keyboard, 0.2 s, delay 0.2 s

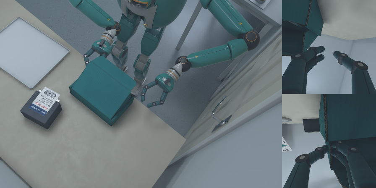R -64 1012 594, -41 11 -90, 91 1 -41, 0, tips 0 -8 144, 12 6 146, -12 6 146. L 194 987 435, -65 29 -70, 76 19 -62, 21, tips 0 19 145, 12 -18 147, -12 -19 147. Base. Camera 1963, 15 89 42, 99 -17 0

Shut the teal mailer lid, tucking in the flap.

L> a5 r11 w3 i12 q8
